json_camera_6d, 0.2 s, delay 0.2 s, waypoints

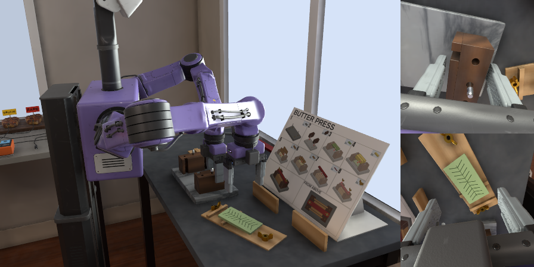R 124 141 1095, 0 94 35, -91 15 -39, 90. L 51 142 1333, 3 94 33, 36 30 -88, 62. Base. Camera 651, -3 -94 -33
{"right": {"position": [0.124, 0.141, 1.095], "rotation": [0.415, 0.320, -0.851, -0.910, 0.148, -0.388], "gripper": 0.090}, "left": {"position": [0.051, 0.142, 1.333], "rotation": [0.932, -0.147, 0.330, 0.360, 0.302, -0.883], "gripper": 0.062}, "base": [0.000, 0.000, 0.000]}

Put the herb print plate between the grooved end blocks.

{"right": {"position": [0.110, 0.190, 1.136], "rotation": [0.733, 0.303, -0.609, -0.679, 0.264, -0.685], "gripper": 0.090}, "left": {"position": [0.064, 0.082, 1.360], "rotation": [0.932, -0.151, 0.330, 0.362, 0.301, -0.882], "gripper": 0.061}, "base": [0.000, 0.000, 0.000]}
